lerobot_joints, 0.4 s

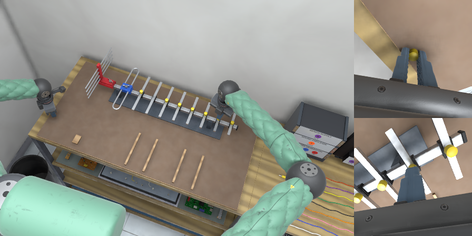R joints 86 24 -106 79 -90 71 -118, 882 -53 142, 0 0 -100, -11 -99 0, 0. L joints 84 87 -120 105 79 -55 -13, 525 669 28, 0 0 -100, -57 -82 0, 15. Torso joints 847. Camera 48 -202 1455, 47 20 -86, 50 -86 7
{"right_j1.pos": 86.1, "right_j2.pos": 23.8, "right_j3.pos": -106.4, "right_j4.pos": 79.0, "right_j5.pos": -90.4, "right_j6.pos": 71.3, "right_j7.pos": -117.7, "right_grip.pos": 0, "left_j1.pos": 84.0, "left_j2.pos": 87.0, "left_j3.pos": -120.1, "left_j4.pos": 105.0, "left_j5.pos": 78.6, "left_j6.pos": -55.2, "left_j7.pos": -12.8, "left_grip.pos": 14, "t1.pos": 847.0}

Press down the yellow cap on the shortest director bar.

{"right_j1.pos": 86.9, "right_j2.pos": 28.0, "right_j3.pos": -106.1, "right_j4.pos": 80.5, "right_j5.pos": -90.2, "right_j6.pos": 71.8, "right_j7.pos": -120.5, "right_grip.pos": 0, "left_j1.pos": 84.4, "left_j2.pos": 88.1, "left_j3.pos": -119.4, "left_j4.pos": 106.1, "left_j5.pos": 78.4, "left_j6.pos": -56.3, "left_j7.pos": -12.9, "left_grip.pos": 0, "t1.pos": 846.6}
